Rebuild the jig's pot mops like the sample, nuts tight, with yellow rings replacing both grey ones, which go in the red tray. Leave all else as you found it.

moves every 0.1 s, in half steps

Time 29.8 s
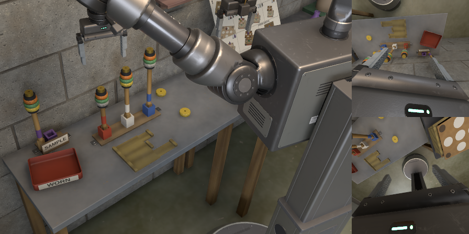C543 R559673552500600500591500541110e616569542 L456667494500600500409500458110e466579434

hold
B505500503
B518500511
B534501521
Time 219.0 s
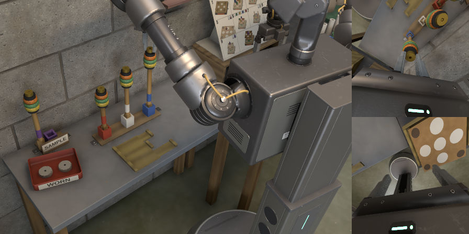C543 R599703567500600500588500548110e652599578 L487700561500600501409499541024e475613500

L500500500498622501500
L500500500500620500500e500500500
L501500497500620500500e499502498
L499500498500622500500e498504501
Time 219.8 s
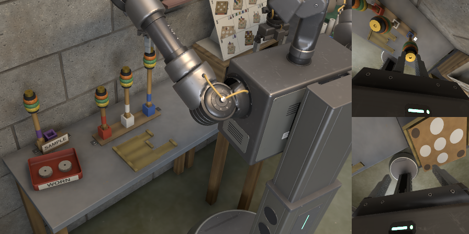C543 R599703567500600500588500548110e652599578 L487700561500600500551499586024e475613500

L500498500498620501500e501502502
L500498500500620500500
L500500500500622500500e498502501
L500498500500622500500
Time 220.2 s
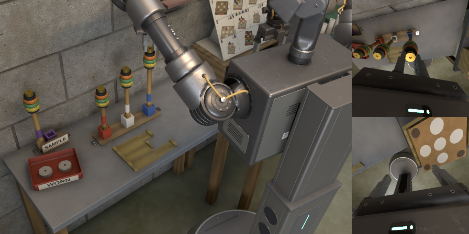C543 R599703567500600500588500548110e652599578 L487700561500600500598500521024e475613500

L500498500500622500500e498502501
L500498500500622500500
L499500498500620500500e496504500
L501500497500620500500
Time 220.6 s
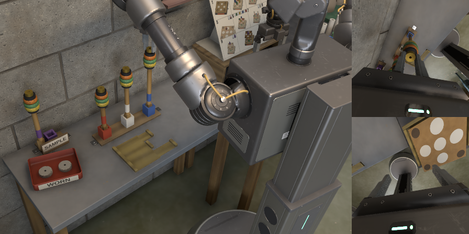C543 R599703567500600500588500548110e652599578 L487700561500600500581500441024e476613500

L500498500500620500500e496504502
L500498500500620500500
L500498500500622500500
L502498499500622500500
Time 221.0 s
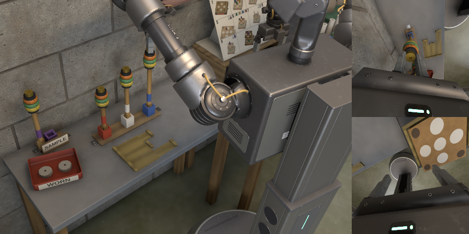C543 R598703567500600500588500548110e651599578 L487700561500600500510500401024e476612500

L502498499500620500500
L502498499500596500500
L500498500500552500500
hold
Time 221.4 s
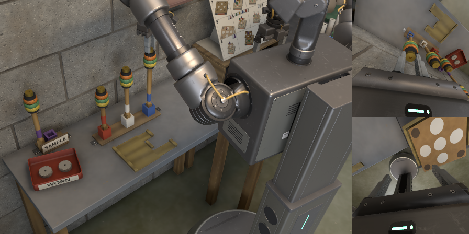C543 R599703567500600500588500548110e651599578 L487700561500600500449500414024e478609500

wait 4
L502498499
hold
hold
hold
L500498500500500500515
hold
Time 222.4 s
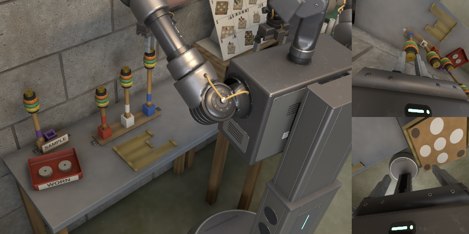C543 R599703567500600500588500548110e652599578 L487700561500600500448500414024e479609500

hold
hold
hold
hold
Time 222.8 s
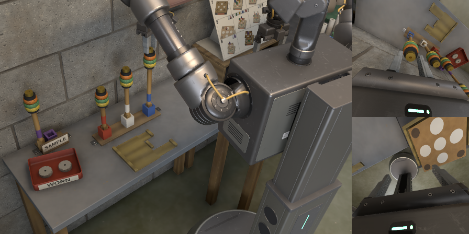C543 R599703567500600500588500548110e651599578 L487700561500600500448500414039e479609500

L499500498500476500500
L499500498500430500500
L500500500500394500500
L502500499500382500500
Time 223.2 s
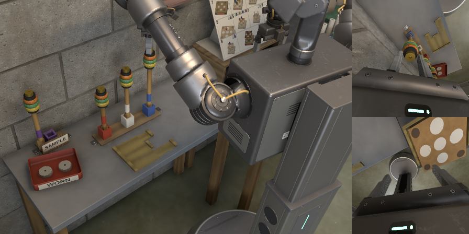C543 R599703567500600500588500548110e651599578 L487700561500600500496500400039e477611500

L500500500500382500500
L500500500500378500500
L500500500500378500500
L502500499500380500500
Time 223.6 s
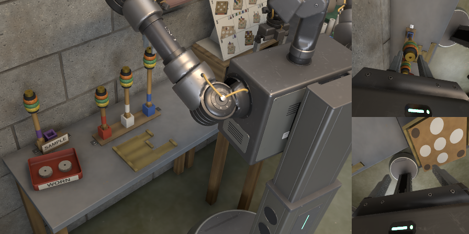C543 R599703567500600500588500548110e651599578 L487700560500600500571500430039e473616501

L500500500501378502500e494510501
L500500500500378500500e502500499
L500498500500380500500
L502498499500378500500e502498499
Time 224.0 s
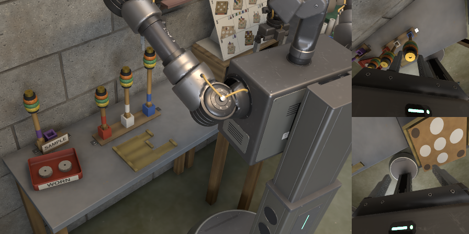C543 R599703567500600500588500548110e652599578 L487700561500600500600500506039e472617501

L500500500500378500500
L500500500500378500500e504494498
L500502500500380500500
L500500500501378502500e502496499
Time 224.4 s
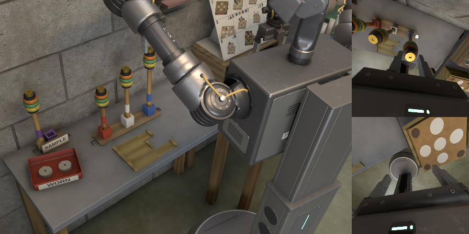C543 R599703567500600500588500548110e652599578 L487700561500600500562500579039e472617501

L500500500500380500500e499498498
L500498500500380500500e499498498
L500500500500378500500e501498497
L500502500500378500500
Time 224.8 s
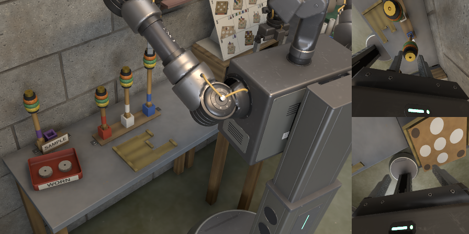C543 R599703567500600500588500548110e652599578 L487700561500600500483500599039e472617501

L500500500500380500500e502496499
L501500497500380500500e500498500
L500498500501380502500e502496499
L502502499500378500500e500500500
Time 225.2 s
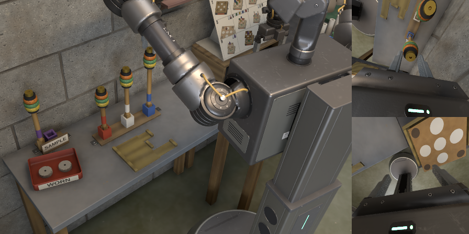C543 R599703567500600500588500548110e652599578 L487700561500600500416500554039e472617501

L500500500500378500500
L500500500500378500500e502498499
L500500500502378499500
L500498500502378499500e496506500
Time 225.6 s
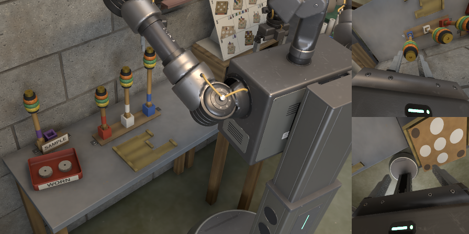C543 R599703567500600500588500548110e652599578 L487700561500600500404500473039e472617501

L499500498500404500500
L499500498500448500500
hold
hold
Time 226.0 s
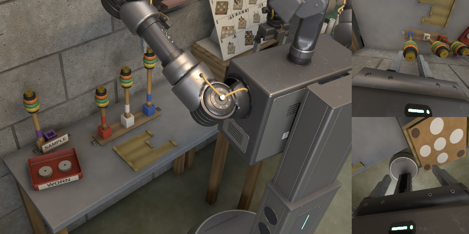C543 R599703567500600500588500548110e652599578 L487700560500600500418500443039e471619501

L500500500500500500461
hold
hold
hold
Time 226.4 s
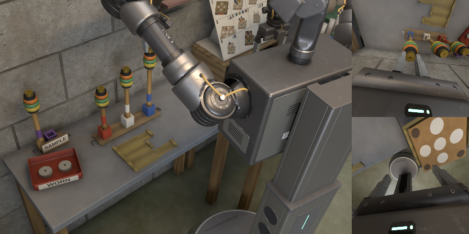C543 R599703567500600500588500548110e652599578 L487700560500600500418500443024e471619501

L500500500500526500500
L500500500500570500500
L502500499498606501500e513482499
L502500499498618501500
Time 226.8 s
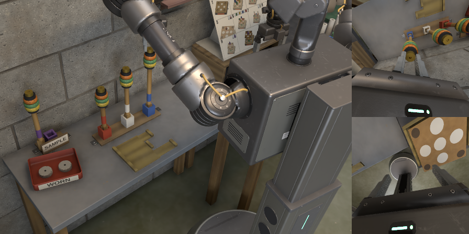C543 R599703567500600500588500548110e652599578 L487700561500600500400500491024e472617501

L500500500500620500500e515478495
L500500500500620500500
L500500500500620500500
L500500500500620500500e506492499
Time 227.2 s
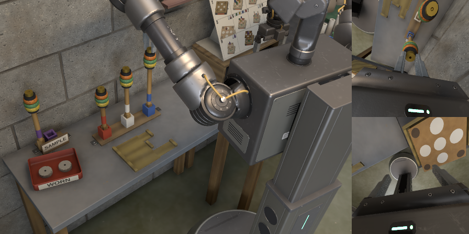C543 R599703567500600500588500548110e652599578 L487700561500600500426500567024e475614500

L500500500500622500500
L500500500500624500500e498502501
L500500500500622500500
L500500500500620500500e496504502
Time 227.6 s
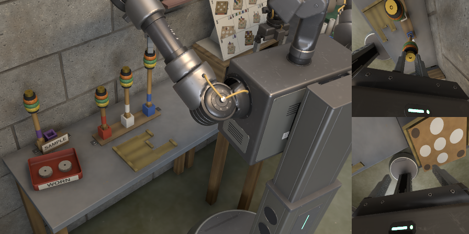C543 R599703567500600500588500548110e652599578 L487700561501600500501500600024e475613500

L500500500500622500500
L500500500500620500500e498504501
L500500500500622500500
L500500500500620500500e500500500
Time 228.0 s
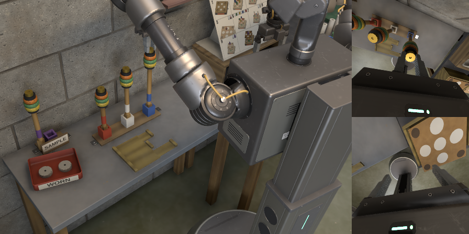C543 R599703567500600500588500548110e652599578 L487700561501600500575500567024e475613500

L500500500500620500500e500500500
L500500500500622500500e497502499
L500500500500622500500e497502499
L500500500500622500500e497502499
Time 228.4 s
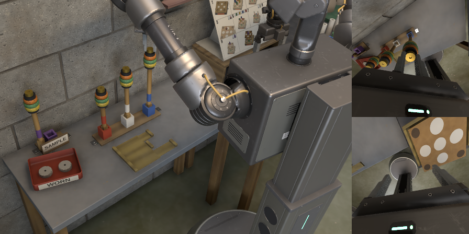C543 R599703567500600500588500548110e652599578 L487700561500600500599500489024e475613501

L500498500500620500500e497502499
L500498500500620500500
L500498500500620500500e500498500
L500498500500620500500
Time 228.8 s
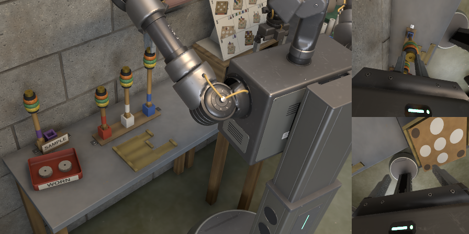C543 R599703567500600500588500548110e652599578 L487700561500600500559500419024e476613501

L500498500500622500500e497504499
L500498500500620500500
L499498498500622500500
L502498499500620500500
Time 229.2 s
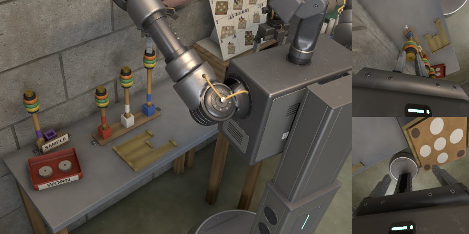C543 R599703567500600500588500548110e652599578 L487700561500600500479500402024e476612500

L502498499500598500500
L502498499500552500500
hold
hold
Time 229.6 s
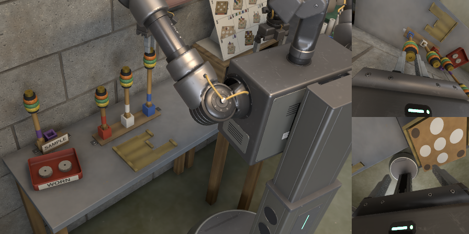C543 R599703567500600500588500548110e652599578 L487700561500600500448500415024e478610500

hold
L500500500500500500515
hold
hold
hold
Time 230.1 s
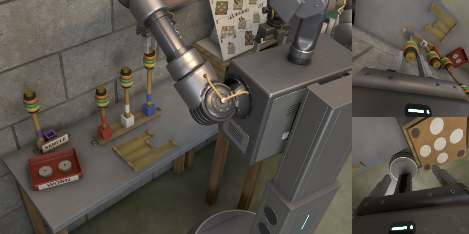C543 R599703567500600500588500548110e652599578 L487700561500600500448500415039e478610500

hold
hold
L500500500500474500500
L502500499500430500500
L499500498500394500500
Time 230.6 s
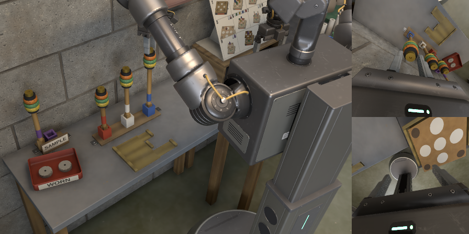C543 R599703567500600500588500548110e652599578 L487700561500600500467500406039e477611500

L500498500500382500500
L500500500500378500500
L500500500500380500500
L500500500500380500500
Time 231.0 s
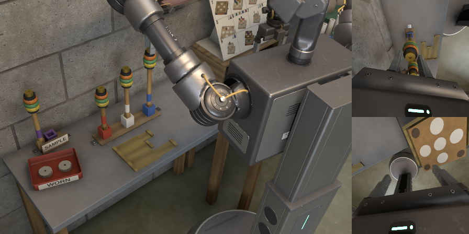C543 R599703567500600500588500548110e652599578 L487700561500600499546499411039e474616501

L500498500501378502500e490512502
L500500500501380502500e499498498
L502500499500378500500
L502500499502380499500e501498497
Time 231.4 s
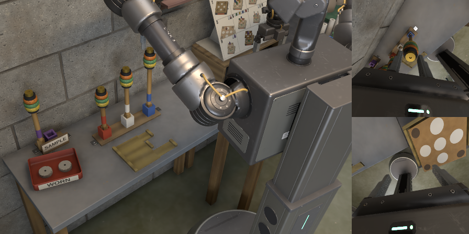C543 R599703567500600500588500548110e652599578 L487700561500600500597500475039e472617501

L500500500502378499500
L499498498500380500500e502496499
L499500498500378500500e503496501
L500500500500378500500
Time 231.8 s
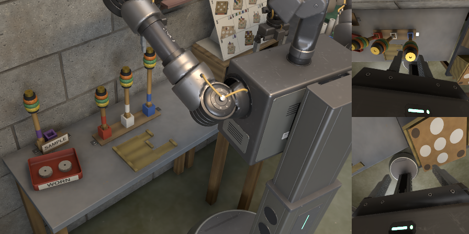C543 R598703567500600500588500548110e652599578 L487700560500600500583500555039e472617501

L500500500500378500500e502498499
L500500500500380500500
L500498500500380500500e504494500
L502500499500380500500e500500500
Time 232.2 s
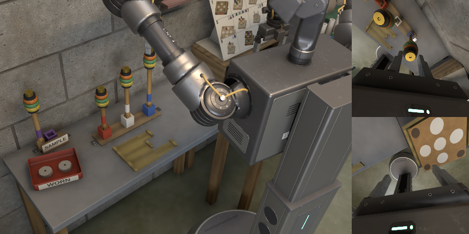C543 R599703567500600500588500548110e652599578 L487700560500600500515500599039e472618501

L500498500500378500500e502496499
L500502500500378500500e500500500
L500500500500380500500
L500500500500380500500e502498499
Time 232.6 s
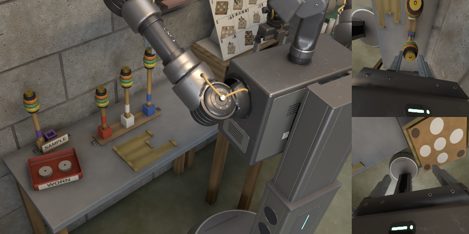C543 R599703567500600500588500548110e652599578 L487700561500600500436500577039e472618501

L500500500500380500500
L500498500501380502500e504494498
L502500499500378500500e499498498
L500498500502378499500
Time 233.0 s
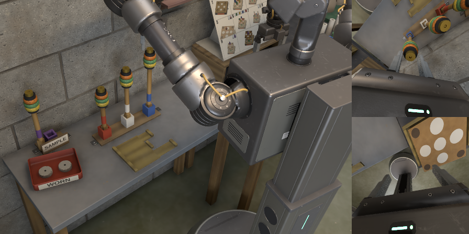C543 R599703567500600500588500548110e652599578 L487700561500600500400500504039e473617501

L499502498502378499500e497504499
L497500499500404500500
L500500500500448500500
hold
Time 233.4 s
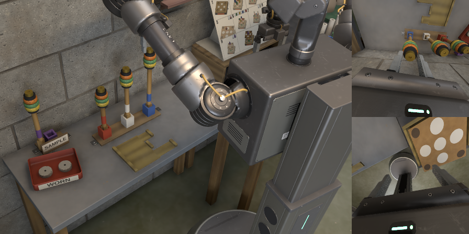C543 R599703567500600500588500548110e652599578 L487700561500600500417500444039e472618501

hold
L499500498500502500461
hold
hold
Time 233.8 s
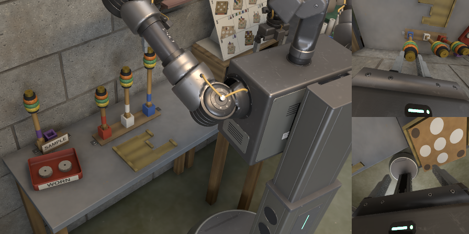C543 R599703567500600500588500548110e652599578 L487700560500600500418500443025e472618501

hold
hold
hold
L500498500500524500500e506490499
L500498500500568500500
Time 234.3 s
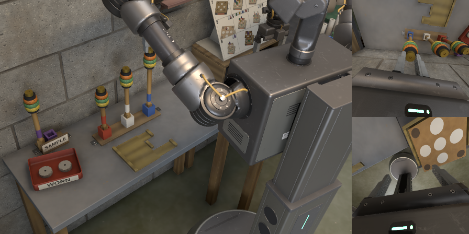C543 R599703567500600500588500548110e652599578 L487700560500600500415500448024e472618501

L500498500500604500500
L502498499498620501500e516478497
L502498499498622501500
L500498500500620500500
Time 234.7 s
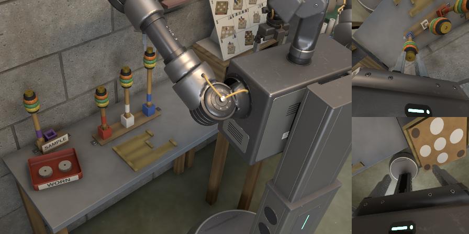C543 R599703567500600500588500548110e652599578 L487700560500600500402500522024e475614501

L500498500500620500500e505494498
L500498500500622500500e497502499
L500498500500622500500
L500498500500620500500e500498500
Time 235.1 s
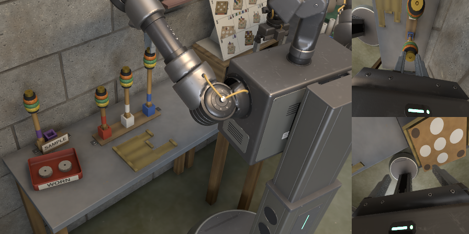C543 R598703567500600500588500548110e652599578 L487700561500600500451500587024e475613500

L502498499500620500500e500500500
L502498499500620500500
L502498499500622500500e500502500
L500498500500622500500
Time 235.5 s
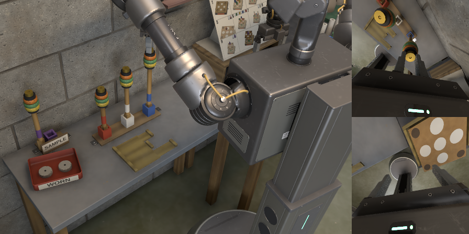C543 R599703567500600500588500548110e652599578 L487700561500600500531500595024e475613500

L500498500500622500500e496504502
L500498500500620500500
L500500500500622500500e498502501
L500500500500622500500
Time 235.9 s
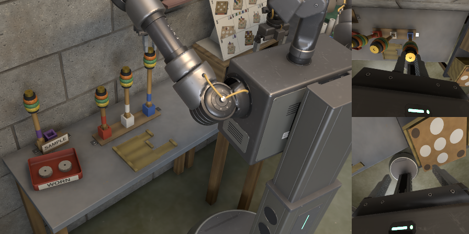C543 R599703567500600500588500548110e652599578 L487700561500600500591500540024e475613500

L499498498500620500500e498504501
L501498497500620500500
L499498498500622500500e498502501
L500498500500622500500
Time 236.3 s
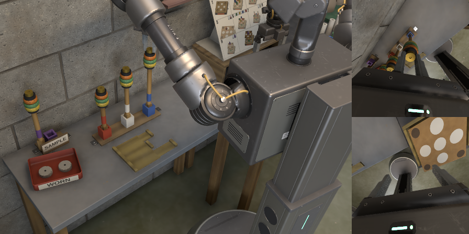C543 R599703567500600500588500548110e652599578 L487700560500600500591500459024e475613500

L500498500500622500500e498504501
L502498499500622500500
L500498500500620500500e496504502
L500498500500622500500
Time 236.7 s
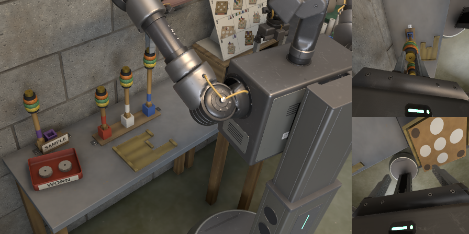C543 R599703567500600500588500548110e652599578 L487700561500600500531500405024e476613500

L500500500500620500500
L502498499500624500500
L502498499500598500500
L502498499500552500500
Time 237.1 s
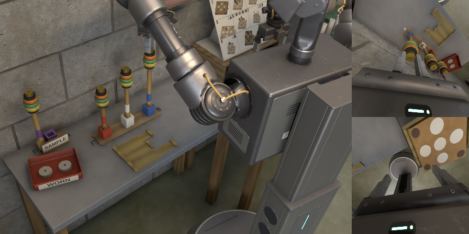C543 R599703567500600500588500548110e652599578 L487700561500600500454500411024e477610500

hold
hold
hold
L500498500500500500515
hold
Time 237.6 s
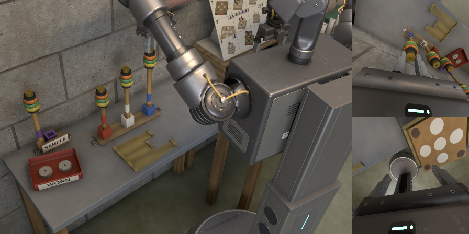C543 R599703567500600500588500548110e652599578 L487700561500600500448500415024e478610500

hold
hold
hold
hold
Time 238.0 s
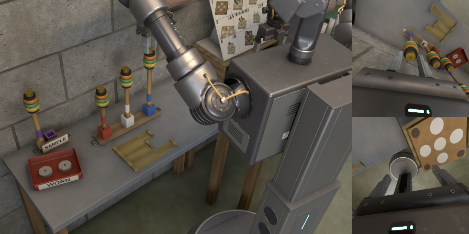C543 R599703567500600500588500548110e652599578 L487700561500600500448500415039e478610500

L500500500500476500500
L500500500500436500500
L499500498500402500500
L499500498500390500500
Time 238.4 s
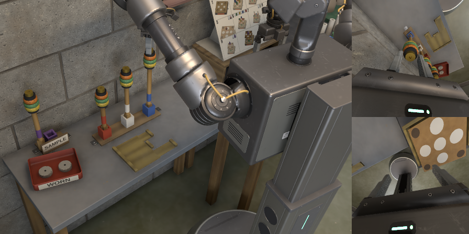C543 R599703567500600500588500548110e652599578 L487700560500600500493500400039e476612500

L500500500500388500500
L500500500501390502500
L500500500500388500500
L500500500500388500500
